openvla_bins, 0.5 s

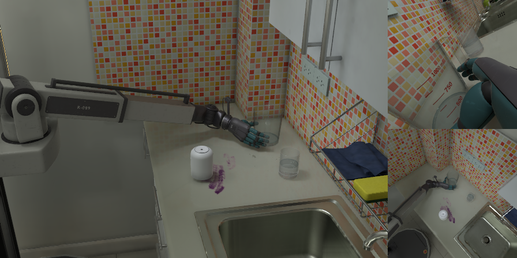R 279 8 1939, 94 16 30, 21 44 -87, 93, tips 15 -23 115, 21 118 110, 4 119 114, -13 119 110, -29 114 88. Camera 956, -1 -89 -46

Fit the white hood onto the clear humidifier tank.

66 110 113 126 129 134 255 129 135 131 128 121 132 128 121 133 128 122 132 128 122 133
